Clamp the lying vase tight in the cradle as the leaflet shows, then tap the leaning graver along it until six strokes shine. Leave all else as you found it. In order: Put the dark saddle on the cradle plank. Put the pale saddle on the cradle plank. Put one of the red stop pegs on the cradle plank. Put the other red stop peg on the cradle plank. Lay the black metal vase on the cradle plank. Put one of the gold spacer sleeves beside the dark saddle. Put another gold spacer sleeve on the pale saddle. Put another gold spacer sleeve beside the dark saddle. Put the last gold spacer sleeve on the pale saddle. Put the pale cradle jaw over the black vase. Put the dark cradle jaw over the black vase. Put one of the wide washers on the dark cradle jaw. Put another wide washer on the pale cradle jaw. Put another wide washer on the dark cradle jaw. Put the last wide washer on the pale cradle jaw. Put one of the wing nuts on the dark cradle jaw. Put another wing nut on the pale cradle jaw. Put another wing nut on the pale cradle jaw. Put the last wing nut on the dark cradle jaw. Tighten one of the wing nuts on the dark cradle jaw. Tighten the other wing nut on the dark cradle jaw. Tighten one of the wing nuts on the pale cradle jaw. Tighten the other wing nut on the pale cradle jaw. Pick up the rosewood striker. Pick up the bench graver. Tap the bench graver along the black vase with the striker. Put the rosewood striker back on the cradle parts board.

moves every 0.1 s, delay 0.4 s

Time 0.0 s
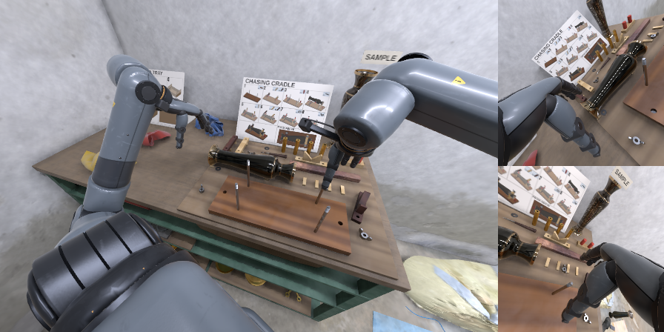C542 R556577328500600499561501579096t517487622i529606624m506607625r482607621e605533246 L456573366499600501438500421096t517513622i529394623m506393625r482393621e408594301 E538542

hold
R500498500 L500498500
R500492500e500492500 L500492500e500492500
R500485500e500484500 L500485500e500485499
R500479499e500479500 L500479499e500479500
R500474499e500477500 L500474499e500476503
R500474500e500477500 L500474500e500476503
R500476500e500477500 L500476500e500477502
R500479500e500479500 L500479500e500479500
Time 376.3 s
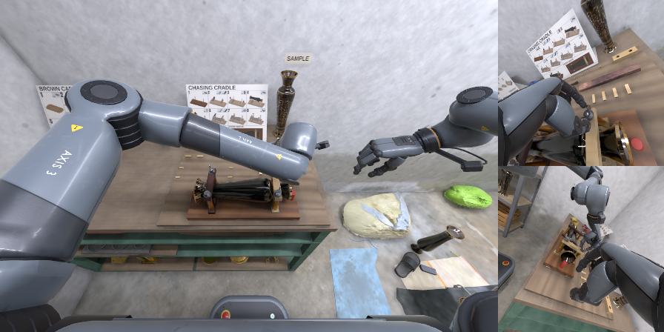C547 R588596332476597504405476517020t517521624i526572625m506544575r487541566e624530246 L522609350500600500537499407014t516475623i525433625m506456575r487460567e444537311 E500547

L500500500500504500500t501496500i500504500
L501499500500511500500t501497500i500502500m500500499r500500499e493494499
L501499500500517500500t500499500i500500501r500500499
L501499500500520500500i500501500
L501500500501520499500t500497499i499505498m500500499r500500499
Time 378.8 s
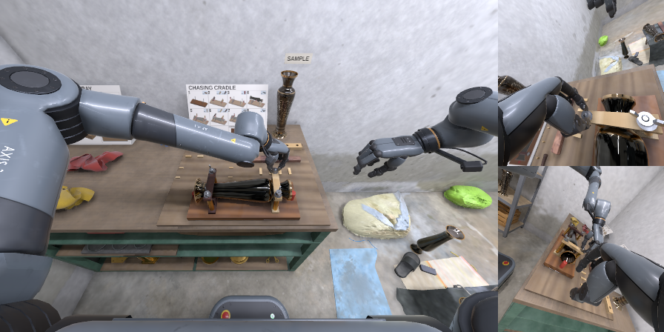C547 R588596332476597504405476517020t517521624i526572625m506544575r487541566e625530246 L522611352499600501416500445008t518471623i525438624m506455564r486458557e425530306 E500547

L501499498500521499500m500499498
L501499498500520499500t496493498i500504499e504519505
L501498498499520500500t495495499i500503499
L501498498499521500500t495496499i500502499m500501502r500501501
L501498498499521500500t496497499i500502499m500501503r500501502
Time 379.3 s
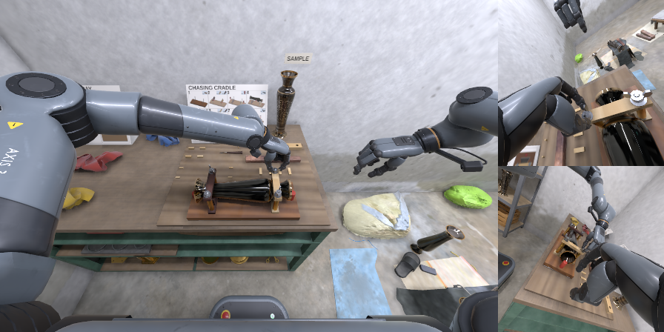C547 R588596332476597504405476517020t517521624i526572625m506544575r487541566e624530246 L523611352500600500402500478008t519471624i525438625m506456566r487458558e425534307 E500547

L501498498500518500500t496498499i500501499m500501504r500501503
L501498497500513500500t496497499i500503499m500500504r500501504
L500498498500509500500t496494499i500505499
L499498500500508500500t497490497i499511497m500500501r500500501
L499499501500507500500t498487497i499512496m500500497r500499497
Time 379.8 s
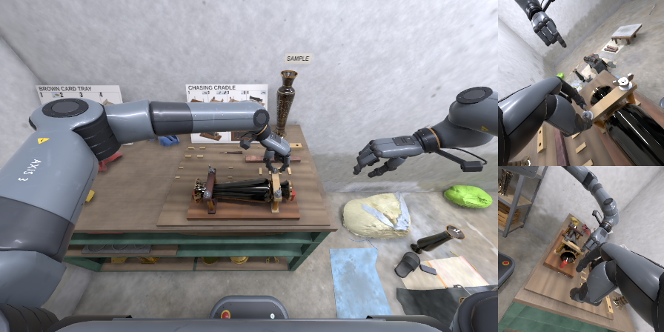C547 R588596332476597504405476517020t517521624i526572625m506544575r487541566e624530246 L523612352500600500401500513010t521472624i525436625m506456566r487458558e428544309 E500547

L500499502500507500500t498488497
L500498502500509500500m500500497e510500502
L500498502500514499500i499512497m500500497r500499498
L500498502500518499500
L500498503500519500500
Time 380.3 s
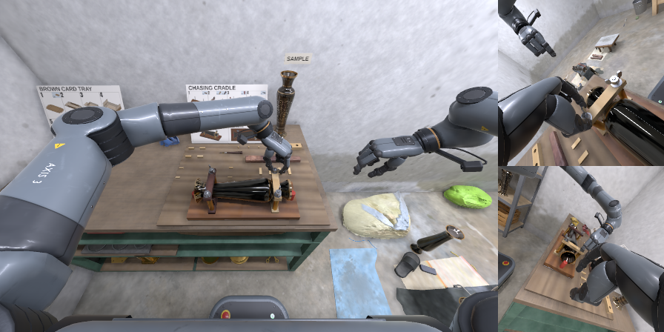C547 R588596332476597504405476517020t517521624i526572625m506544575r487541566e624530246 L523612351500600500405500531011t520472624i525435625m506456569r487459561e431547310 E500547

L501499504501520500500
L502501500500497500500
Lt495495499i500501500m500499500
Li500499500m500499501
Lr500501501
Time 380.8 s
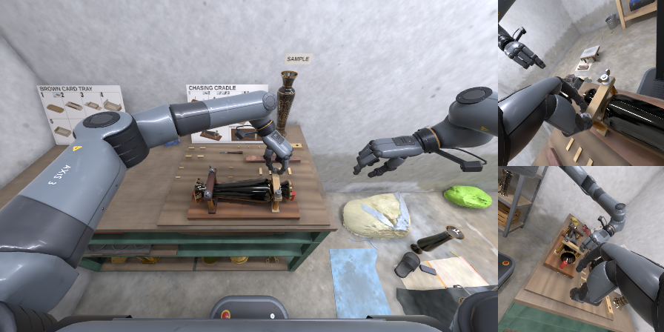C547 R588596332476597504405476517020t517521624i526572625m506544575r487541566e625530247 L523612351500600500416500554006t522470623i525440624m506456564r486457558e438550312 E500547

Lt497494499i500501500m500500502
hold
L502500502t497495499i500500501
L499500504t496496499i500498501r500500501
L498499505t496498499i500497501m500501502r500500502
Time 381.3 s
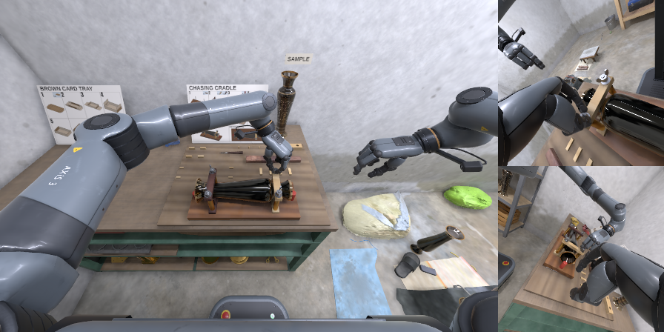C547 R588596332476597504405476517020t517521624i526572625m506544575r487541566e625530246 L523612350500600500415501552002t521468623i524444623m506455565r486458558e437551311 E500547

L498499505i500499500m500501503r500501503
Lt496499500m500501503r500501503
Li500499500m500500503r500501503
R500500501 L499499504t496500500m500500503
L499500504501500501500m500500503r500500502
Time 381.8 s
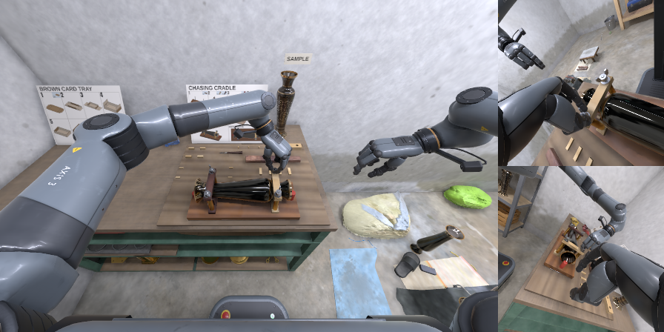C547 R588596332476597504405476517020t517521624i526572625m506544575r487541566e624530247 L522612351500600499415501552001t521467623i524442624m506456567r487458560e436551311 E500547

L500500503501506500500t496501500e507496501
R500501501 L500499503501512500500r500500502
R500501501 L500499503500515500500m500500501
L501500503500516500500t495504500i500498500
R501500500 L502500503501516500500t495505500i500497500m500500501
L502500502501516501500
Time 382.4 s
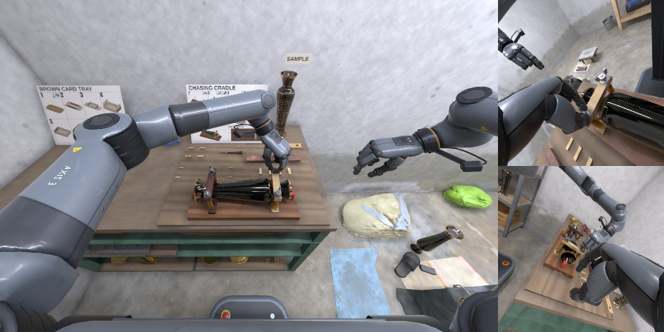C547 R588596332476597504405476517020t517521624i526572625m506544575r487541566e625530247 L521612351500600500416500554000t521465623i525441624m506456572r487459564e437550311 E500547

L502500502501517501500t495505501i500497501m500500502r500500502
R501501501 L502500503500516500500t494506501
L502500503500510500500t493506501r500500501
Lt492507501
Lt491508501
